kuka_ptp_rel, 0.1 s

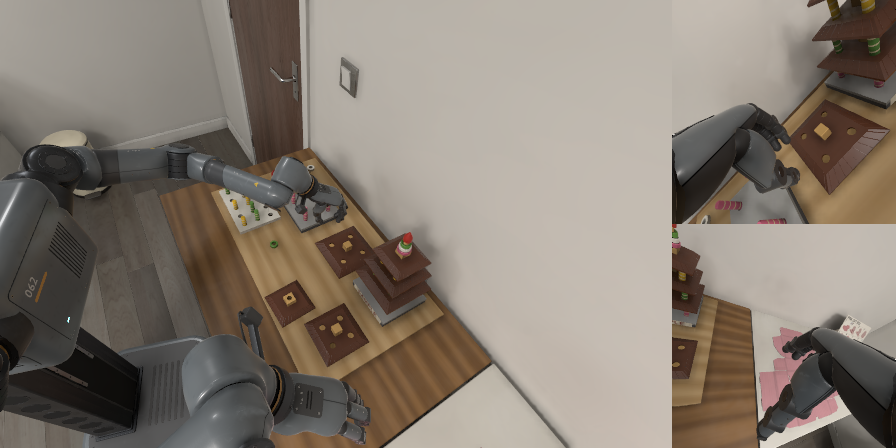R joints 62 96 -42 102 -100 76 -138, 561 -341 1095, 0 -1 -100, 96 -30 1, 96, tips 17 -13 122, 29 106 123, 6 107 125, -18 107 121. L joints 50 42 -44 91 34 -76 52, 702 179 911, 1 2 -100, -100 -8 -1, 36, tips 17 -20 124, 26 -73 125, 6 -73 125, -13 -40 66. Torso joints 604. Base. Camera 530 -440 1664, 19 61 -77, 97 -24 5

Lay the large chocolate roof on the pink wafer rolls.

R: PTP_REL {A1 -0.05, A2 0.02, A3 -0.01, A4 -0.06, A5 0.03, A6 -0.07, A7 -0.06}
L: PTP_REL {A1 2.40, A2 -3.94, A3 -1.60, A4 -5.40, A5 -1.81, A6 0.00, A7 2.63}
